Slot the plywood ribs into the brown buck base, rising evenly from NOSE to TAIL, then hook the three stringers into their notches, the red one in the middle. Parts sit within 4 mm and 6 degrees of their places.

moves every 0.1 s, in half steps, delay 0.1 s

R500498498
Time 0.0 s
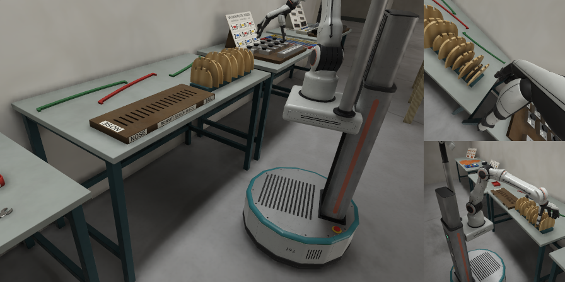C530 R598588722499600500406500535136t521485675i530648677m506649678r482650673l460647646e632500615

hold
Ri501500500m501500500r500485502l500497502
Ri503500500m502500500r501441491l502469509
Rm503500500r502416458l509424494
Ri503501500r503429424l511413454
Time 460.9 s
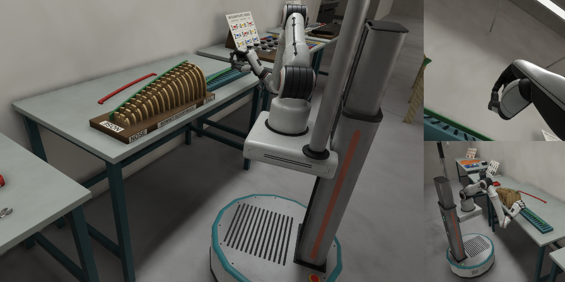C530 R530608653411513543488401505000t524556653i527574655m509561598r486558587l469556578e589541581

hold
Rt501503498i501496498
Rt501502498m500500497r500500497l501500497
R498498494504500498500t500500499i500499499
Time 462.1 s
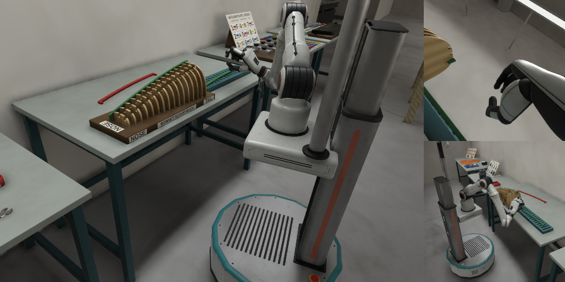C530 R525606646410512542475408471013t524542654i525591656m509562605r486557594l470555585e588540580

R483494477533492488500
R485496479534490490500
R487496479536490492500
R489496481536490492500
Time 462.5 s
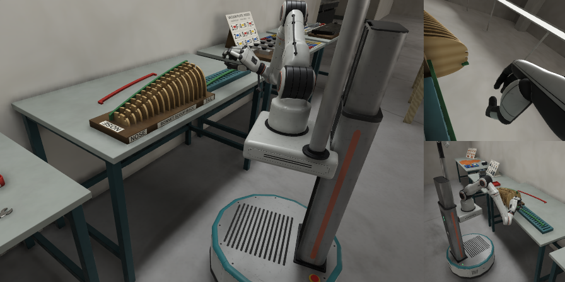C530 R521605641409509540469421447013t524542654i525591656m509562605r486557594l470555585e587537579

R489496483534490492500
R491496482534490494500
R491498482536490494500
R491498484536490494500
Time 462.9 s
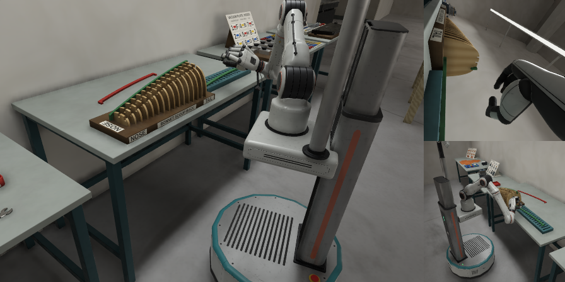C530 R519604637407503535470440426013t524542654i525591656m509562605r486557594l470555585e586537578

R491498486536490496500
R493500488534490496500
R495502490534488498500
R496500492534488498500
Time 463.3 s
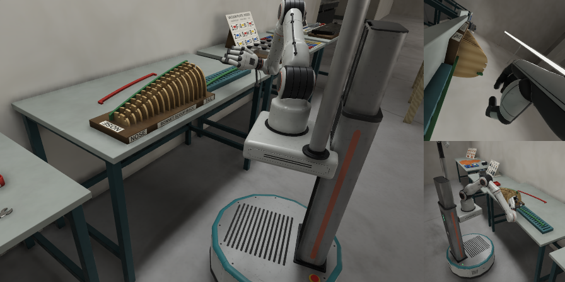C530 R517604634404496528475467409013t524542654i525591656m509562605r486557594l470555585e584536578

R496502492536488498500
R498500492534488500500
R498500494534488500500
R498502496534488500500
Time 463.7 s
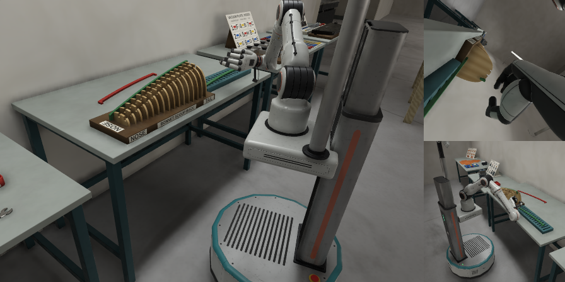C530 R516605632402490518483490402013t524542654i525591656m509562605r486557594l470555585e584537578

R496502496534488502500
R498502498534488502500
R498500498534486502500
R498502498534486502500
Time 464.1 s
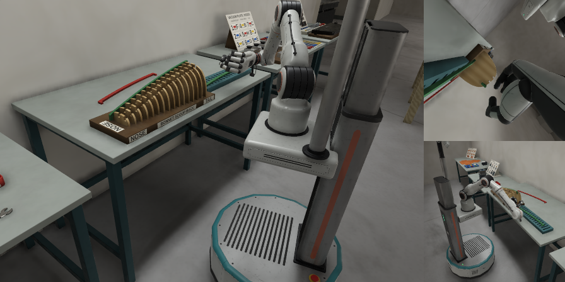C530 R516605631401485506492517402013t524542654i525591656m509562605r486557594l470555585e582538579

R498504500532486502500
R500502500532484504500
R498502500532484504500
R498502500532486504500
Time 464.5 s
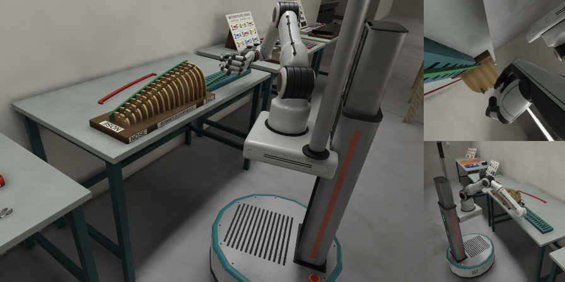C530 R515606630402482489502541409013t524542654i525591656m509562605r486557594l470555585e580539580

R498502500532486504500
R498502502532484504500
R498502502532482502500
R500500502532482504500
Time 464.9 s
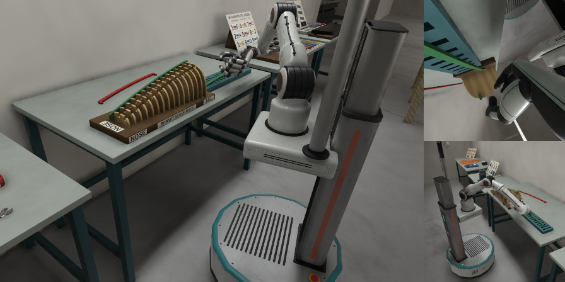C530 R515607630406484471512565425013t524542654i525591656m509562605r486557594l470555585e578541581

R500500500532482504500
R498502500530482504500
R498500502530482504500
R500500504530480504500
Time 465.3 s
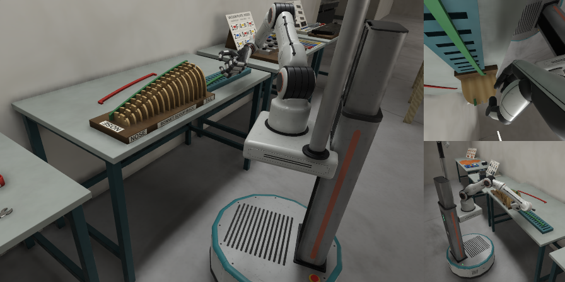C530 R515608630411488456518580443013t524542654i525591656m509562605r486557594l470555585e576541581

R500498502530480504500
R498500502528480504500
R498498502528480504500
R498498504528478504500
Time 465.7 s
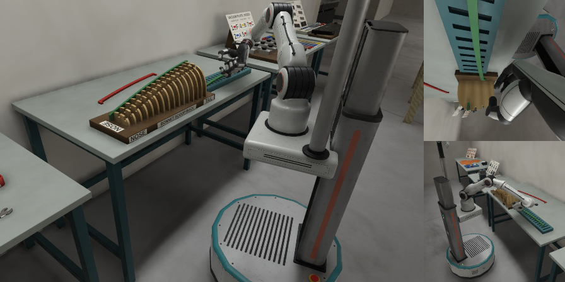C530 R515609630420496440522591466013t524542654i525591656m509562605r486557594l470555585e573540580

R500496504528478506500
R500496502528478506500
R500496502528478504500
R498496504528478504500
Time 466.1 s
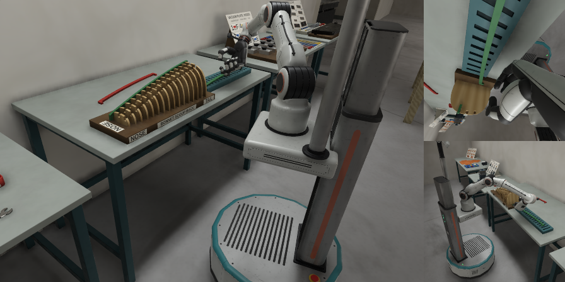C530 R516609630432507427520597490013t524542654i525591656m509562605r486557594l470555585e571539579

R500496504528478504500
R500496504528478504500
R500494506528476506500
R498494506526476507500
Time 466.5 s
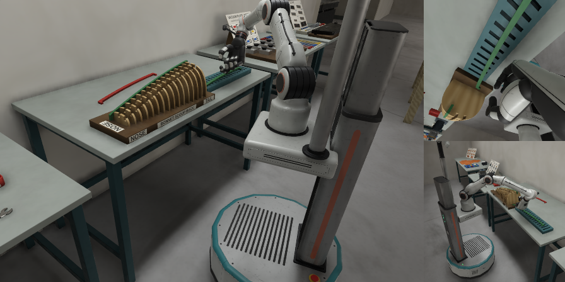C530 R516609631446521419515598515013t524542654i525591656m509562605r486557594l470555585e569537577

R498496506526476507500
R500496506526476507500
R500494506526476507500
R498494506526476507500
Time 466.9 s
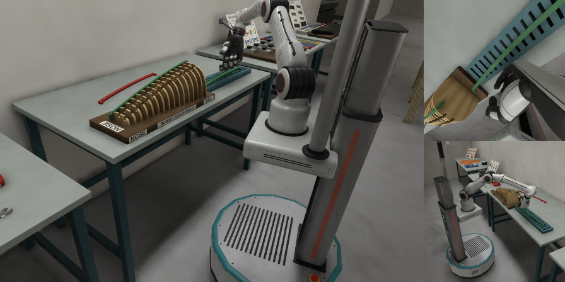C530 R517610633461535415505593536013t524542654i525591656m509562605r486557594l470555585e567534575

R498494506526476507500
R498496508526476507500
R499498510526476507500
R499498510526474507500
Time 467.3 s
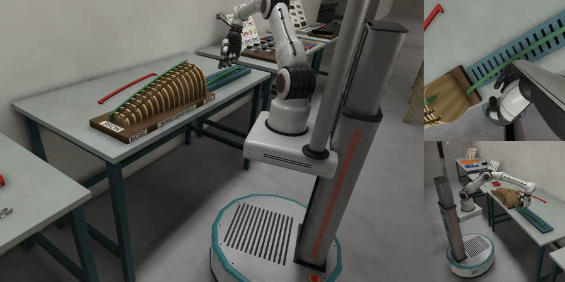C530 R517610636476552418489583555013t524542654i525591656m509562605r486557594l470555585e565529571

R499498510525474509500
R499498510525474509500
R499498510524476507500
R497500510526474507500
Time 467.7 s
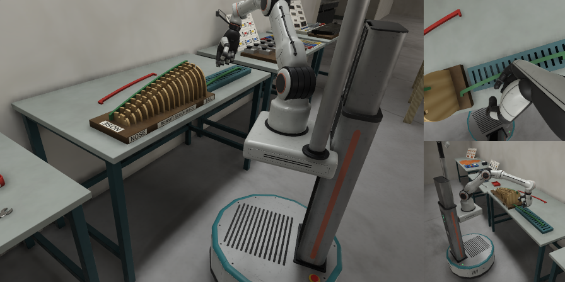C530 R518611639488563424473572564013t524542654i525591656m509562605r486557594l470555585e565527569

R497502514527474509500
R499502516527474509500
R499504516524476507500
R497504514526474507500
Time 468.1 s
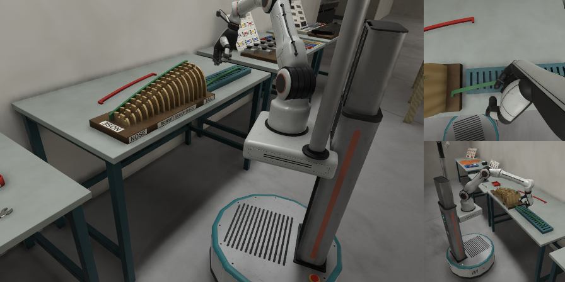C530 R517613644499578437454555569013t524542654i525591656m509562605r486557594l470555585e565523565

R499506516526474507500
R499504518526474507500
R499506518526474507500
R501506518526476505500
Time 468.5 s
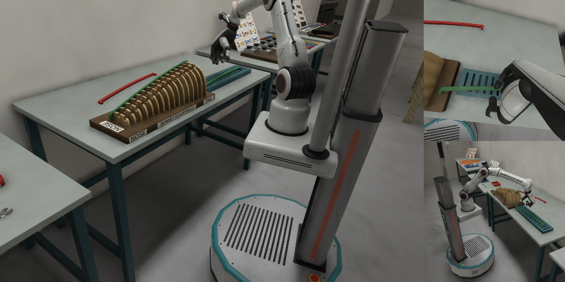C530 R517615648506588452439541568013t524542654i525591656m509562605r486557594l470555585e565521563

R501506522528478502500
R503506524528476502500
R503508524528476502500
R503514524526478503500
